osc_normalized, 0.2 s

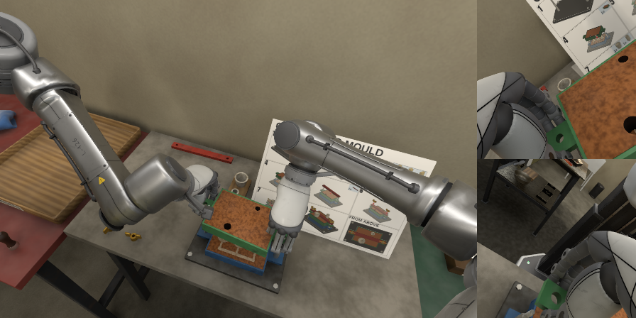R 501 -266 156, 0 2 -100, -100 8 0, 28, tips 15 29 134, 26 73 135, 7 74 135, -11 46 60. L 517 -63 158, 0 -1 -100, -100 8 0, 28, tips 15 -28 134, 25 -73 135, 7 -73 135, -11 -46 60. Base. Camera 198 -219 707, 66 17 -73, 32 -94 7

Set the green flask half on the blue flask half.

[0.033, -0.034, -0.138, 0.002, 0.000, 0.113, 0.74, 0.000, 0.000, 0.000, 0.000, 0.000, 0.000, 0.000, 0.000, 0.000, 0.000, 0.000, 0.000, -0.056, -0.029, -0.137, -0.001, 0.000, 0.100, 0.75, 0.000, 0.000, -0.006, 0.000, 0.000, 0.000, 0.000, 0.000, 0.000, 0.000, 0.000, 0.000, 0.000, 0.000, 0.000]
